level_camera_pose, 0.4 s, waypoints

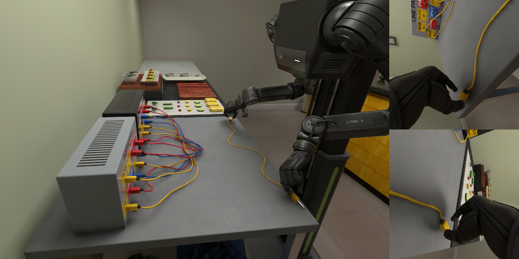R 206 432 1063, 21 82 54, -93 0 36, 11, tips 13 23 104, 13 56 105, 5 36 62, -8 34 55, -18 33 50. L 309 432 487, 15 82 -56, 97 0 26, 12, tips 13 -22 105, 13 -56 105, 5 -36 62, -8 -34 56, -18 -32 50. Base. Camera 460, 1 44 90, 100 -2 0
R551608516521582554407500536011t500500500i500500500m500500500r500500500l500500500 L577608372515582444597500526012t500500500i500500500m500500500r500500500l500500500 B500500500

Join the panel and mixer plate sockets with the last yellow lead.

R551612516521582553407500537011l501500499 L577612372515582444597500526012m500500499
